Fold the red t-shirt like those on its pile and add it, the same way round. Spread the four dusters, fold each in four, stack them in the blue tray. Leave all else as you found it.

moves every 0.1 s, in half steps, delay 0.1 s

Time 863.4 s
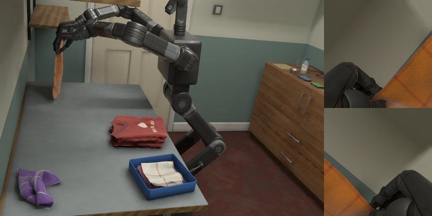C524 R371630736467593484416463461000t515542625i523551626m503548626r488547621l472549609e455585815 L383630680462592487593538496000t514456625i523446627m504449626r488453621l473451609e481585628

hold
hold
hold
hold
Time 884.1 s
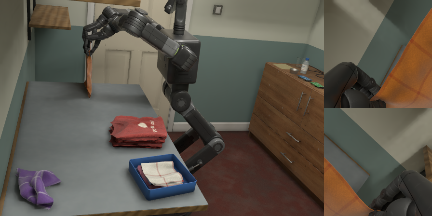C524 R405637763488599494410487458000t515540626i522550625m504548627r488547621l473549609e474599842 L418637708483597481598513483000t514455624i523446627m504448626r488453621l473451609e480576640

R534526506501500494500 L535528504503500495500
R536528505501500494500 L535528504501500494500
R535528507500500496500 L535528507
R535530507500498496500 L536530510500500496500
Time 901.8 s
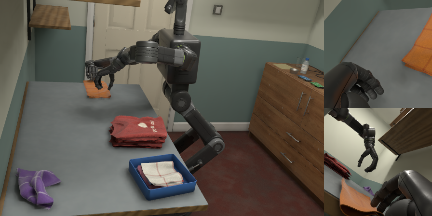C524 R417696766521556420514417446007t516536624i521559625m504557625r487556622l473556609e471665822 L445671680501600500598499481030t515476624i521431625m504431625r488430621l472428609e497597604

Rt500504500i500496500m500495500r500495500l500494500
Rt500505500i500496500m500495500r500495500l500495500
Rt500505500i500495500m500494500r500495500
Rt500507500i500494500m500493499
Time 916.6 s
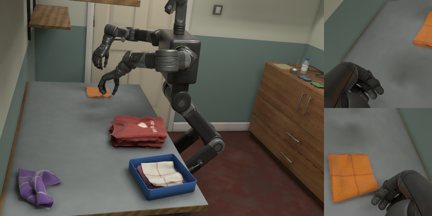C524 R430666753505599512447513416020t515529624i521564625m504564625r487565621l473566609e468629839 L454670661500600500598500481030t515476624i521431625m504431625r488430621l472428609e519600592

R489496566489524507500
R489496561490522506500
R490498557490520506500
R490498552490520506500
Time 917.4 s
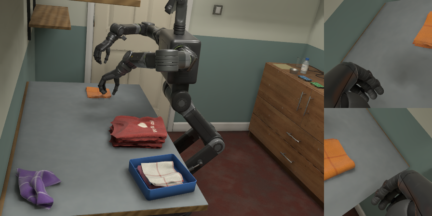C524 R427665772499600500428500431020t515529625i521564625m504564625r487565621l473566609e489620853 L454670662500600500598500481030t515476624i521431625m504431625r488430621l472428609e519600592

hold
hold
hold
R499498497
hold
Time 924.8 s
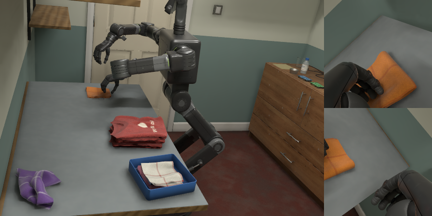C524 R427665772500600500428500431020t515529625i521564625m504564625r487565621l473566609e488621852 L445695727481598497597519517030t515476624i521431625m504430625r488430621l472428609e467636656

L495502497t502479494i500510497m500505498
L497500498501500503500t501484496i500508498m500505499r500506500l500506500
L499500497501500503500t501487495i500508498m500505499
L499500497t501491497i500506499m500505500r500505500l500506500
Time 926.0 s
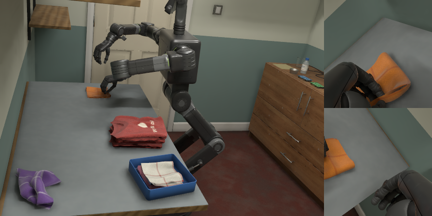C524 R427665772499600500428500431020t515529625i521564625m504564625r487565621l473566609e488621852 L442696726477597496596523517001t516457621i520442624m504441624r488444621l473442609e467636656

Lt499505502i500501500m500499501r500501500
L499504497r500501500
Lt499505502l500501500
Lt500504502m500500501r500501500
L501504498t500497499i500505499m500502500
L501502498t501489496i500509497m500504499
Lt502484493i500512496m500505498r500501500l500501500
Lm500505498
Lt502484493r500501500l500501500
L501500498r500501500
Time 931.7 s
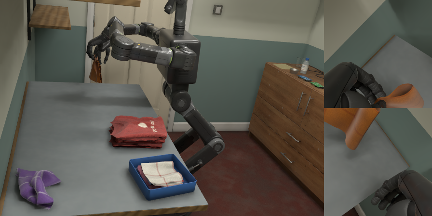C524 R426665772500600500428500431020t515529625i521564625m504564625r487565621l473566609e488621852 L423643718501600500600499510000t516456622i522442625m504445624r488448621l472446609e468607644

hold
hold
hold
hold
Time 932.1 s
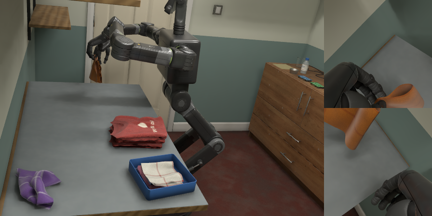C524 R426665772500600500428500431020t515529625i521564625m504564625r487565621l473566609e488621852 L423643718501600500600499510000t516456622i522442625m504445624r488448621l472446609e468607644

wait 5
B500502500
B500510500
B500523500
R503494490500500500500 B500537501
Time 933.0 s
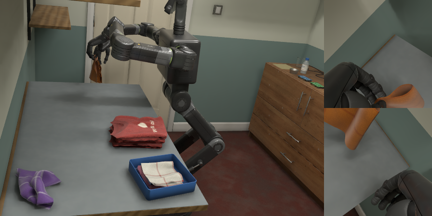C524 R427666770500600500428500431020t515529625i521564625m504564625r487565621l473566609e489621848 L423643716501600499600499510000t516456622i522442625m504445624r488448621l472446609e469607639

B500548501
B500555501
B500559501
B500558501
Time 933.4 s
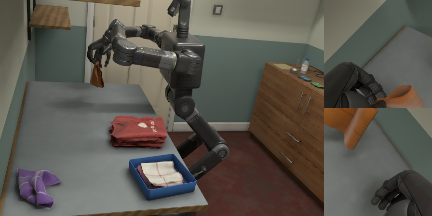C524 R432665746500600500428500430020t515529625i521564625m504564625r487565621l473566609e494621824 L429643692501600500599499510000t516456622i522442625m504445624r488448621l472446609e475607615

B500553501
B500545501
B500534501
B500521500
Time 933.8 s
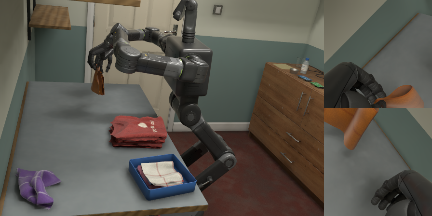C524 R437665727500600500428500430020t515529624i521564625m504564625r487565621l473566609e499620808 L434643673501600500599499510000t516456622i522442625m504445624r488448621l472446609e479607600

L500498504
hold
hold
hold
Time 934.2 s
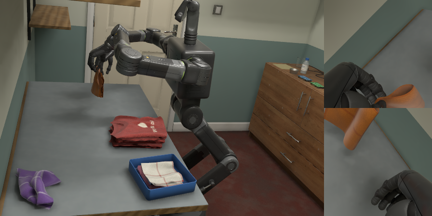C524 R438665723500600500428500430020t515529625i521564625m504564625r487565621l473566609e500620803 L435643669501600500599499510000t516456622i522442625m504445624r488448621l472446609e480606595

hold
hold
hold
hold
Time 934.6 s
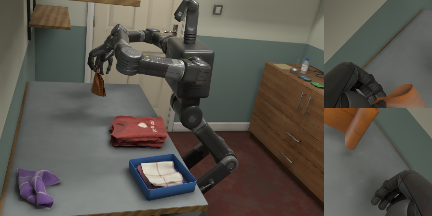C524 R438665722500600500428500430020t515529625i521564625m504564625r487565621l473566609e499621803 L435643668501600500599499510000t516456622i522442625m504445624r488448621l472446609e480607594

hold
hold
hold
hold
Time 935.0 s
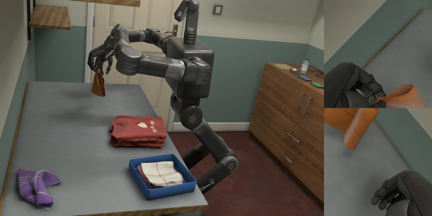C524 R438665722500600500428500430020t515529625i521564625m504564625r487565621l473566609e500621803 L435643668501600500599499510000t516456622i522442625m504445624r488448621l472446609e480607595

hold
hold
hold
hold
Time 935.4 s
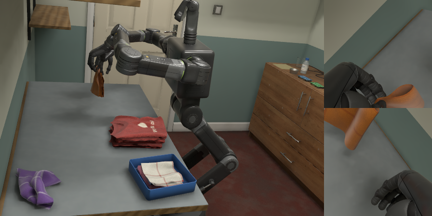C524 R438665722500600500428500430020t515529624i521564625m504564625r487565621l473566609e500621803 L435643668501600500599499510000t516456622i522442625m504445624r488448621l472446609e480607594

hold
hold
hold
hold
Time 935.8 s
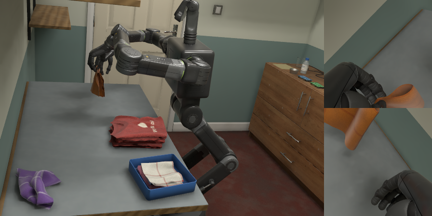C524 R438665722500600500428500430020t515529624i521564625m504564625r487565621l473566609e500621803 L435643668501600500599499510000t516456622i522442625m504445624r488448621l472446609e480607594

hold
hold
hold
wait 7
L507498481
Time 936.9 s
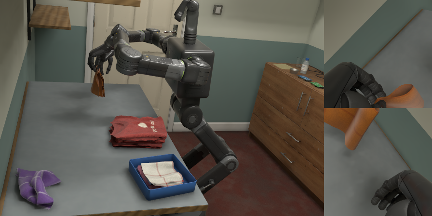C524 R438665722500600500428500430020t515529625i521564625m504564625r487565621l473566609e500621803 L435643668501600500599499510000t516456622i522442625m504445624r488448621l472446609e480607594

L512496463500498500500
L515496451
L517496447500498500500
L518498446500498500500
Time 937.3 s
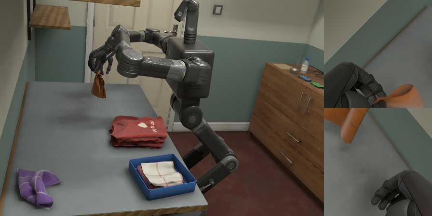C524 R438665722500600500428500430020t515529625i521564625m504564625r487565621l473566609e500621803 L437643660500600500599500511000t516456622i522442625m504445624r488448621l472446609e483607587

L520496442500498500500
L520496440500498500500
L520496435500496500500e532500447
L522496432e536496447
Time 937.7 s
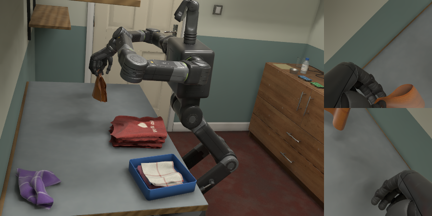C524 R438665722500600500428500430020t515529624i521564625m504564625r487565621l473566609e500621803 L441643648500600500599500513000t516456622i522442625m504445624r488448621l472446609e488608576

L523496430500496500500
L524496428
L523496425500496500500
L524496424
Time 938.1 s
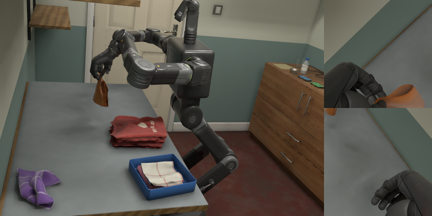C524 R438665722500600500428500430020t515529625i521564625m504564625r487565621l473566609e500620803 L445642633500600500599500516000t516456622i522442625m504445624r488448621l472446609e497609564

L526498420500496500500
L527498419
L527498419500496500500
L527498419e573500450
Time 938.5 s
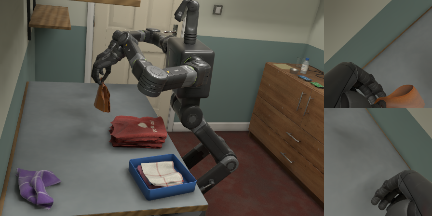C524 R438665722500600500428500430020t515529625i521564625m504564625r487565621l473566609e500620803 L449642619500600500598500518000t516456622i522442625m504445624r488448621l472446609e507611555

L528496417500496500500
L529496415500496500500
L530498413498494499500
L531500412498494499500
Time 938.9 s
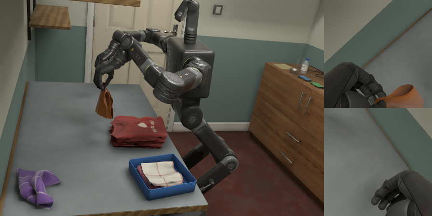C524 R438665722500600500428500430020t515529624i521564625m504564625r487565621l473566609e500620803 L455642600500600500598500521000t516456622i522442625m504445624r488448621l472446609e526613544

L531500412500494500500
L530498413500494500500
L530498413500494500500
L530498413500494500500
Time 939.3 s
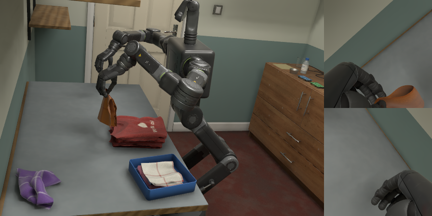C524 R438665722500600500428500430020t515529625i521564625m504564625r487565621l473566609e500620803 L461642582500600500597500525000t516456622i522442625m504445624r488448621l472446609e543614538

L530500413500492500500
L530500413500492500500
L531500416500494500500
L531498416500494500500
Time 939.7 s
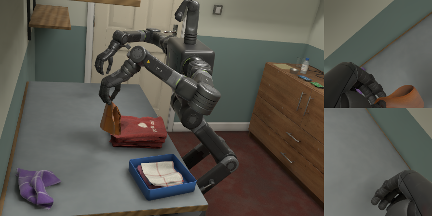C524 R438665722500600500428500430020t515529625i521564625m504564625r487565621l473566609e500620803 L466642567500600500596500529000t516456622i522442625m504445624r488448621l472446609e555615537

L529498420500494500500
L530498418500494500500
L529500420498494499500
L528500421498492499500
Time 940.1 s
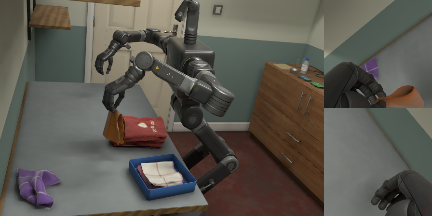C524 R438665722500600500428500430020t515529624i521564625m504564625r487565621l473566609e500620803 L473642548500600500594500534000t516456622i522442625m504445624r488448621l472446609e570615538

L527500423500492500500
L528500426500494500500
L527500427500494500500
L526500429
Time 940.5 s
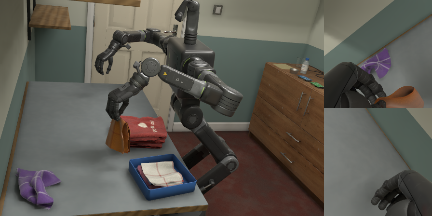C524 R438665722500600500428500430020t515529624i521564625m504564625r487565621l473566609e500620803 L478642534500600500593500537000t516456622i522442625m504445624r488448621l472446609e576615539

L526500429498494499500
L524504433
L525506434500494500500e515504502
L523510437499494502500e512506503
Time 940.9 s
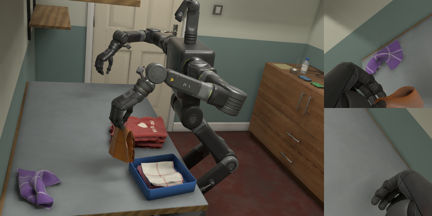C524 R438665722500600500428500430020t515529624i521564625m504564625r487565621l473566609e500621803 L484643518500600500591500541000t516456622i522442625m504445624r488448621l472446609e581615541

L520512447
L517516456498496499500
L514520464
L509530473
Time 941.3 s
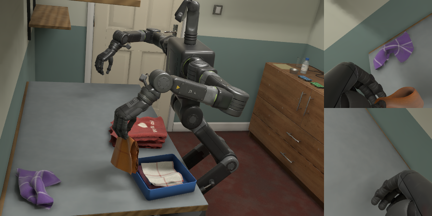C524 R438665722500600500428500430020t515529624i521564625m504564625r487565621l473566609e500621803 L488647508500600500590500544000t516456622i522442625m504445624r488448621l472446609e582615541

L507536481
L503524490
L502508497
hold
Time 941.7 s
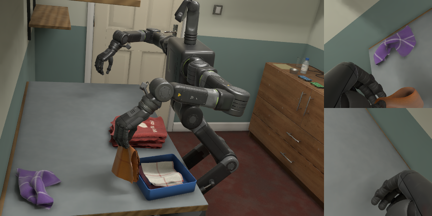C524 R438665722500600500428500430020t515529624i521564625m504564625r487565621l473566609e500621803 L489652505500600500590500544000t516456622i522442625m504445624r488448621l472446609e583615541

hold
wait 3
L495498504
hold
hold
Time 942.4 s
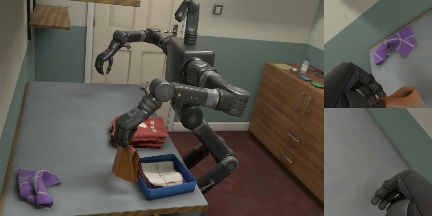C524 R438665722500600500428500430020t515529625i521564625m504564625r487565621l473566609e500621803 L489652506500600499590500544000t516456622i522442625m504445624r488448621l472446609e583615541

hold
L497498501502500501500
hold
hold
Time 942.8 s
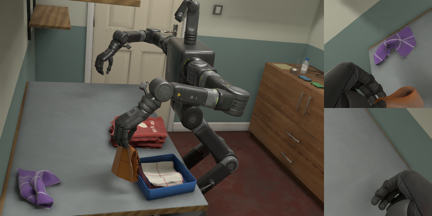C524 R438665722500600500428500430020t515529625i521564625m504564625r487565621l473566609e500621803 L488652506500600500590500544000t516456622i522442625m504445624r488448621l472446609e583615541

hold
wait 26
L498512503500502500500
L500524504
L500528504500504500500
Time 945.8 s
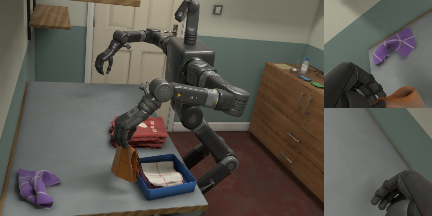C524 R438665722500600500428500430020t515529625i521564625m504564625r487565621l473566609e500621803 L488653506500600500590500543000t516456622i522442625m504445624r488448621l472446609e584615542

L500524504500504500500
L503520506501504498500
L511514509
L522506513
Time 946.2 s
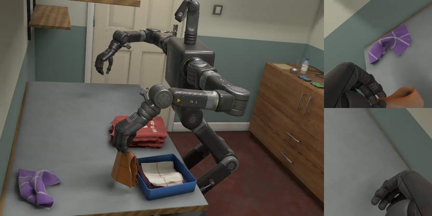C524 R438665722500600500428500430020t515529625i521564625m504564625r487565621l473566609e500621803 L489658507500600501591500541000t516456622i522442625m504445624r488448621l472446609e585615542

L534504518
L541504522
L541506522e540500519
L539506521501500498500e538506518
